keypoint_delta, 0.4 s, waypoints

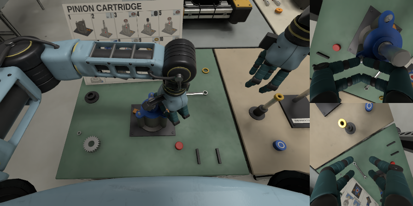R 284 327 260, -1 100 1, -49 0 -87, 34, tips 19 -25 131, 19 25 131, -19 25 131, -19 -25 131. L 48 441 220, 0 100 0, -52 0 85, 3, tips 19 10 109, 19 -10 109, -19 -6 107, -19 6 107. Base. Camera 543, 0 87 49, 100 0 0

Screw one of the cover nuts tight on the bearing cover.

R500500500498500496502500504t500500500i500500500m500500500r500500500 L501502499504499496496499502t500492494i500512491m500509493r500492494 B500500500
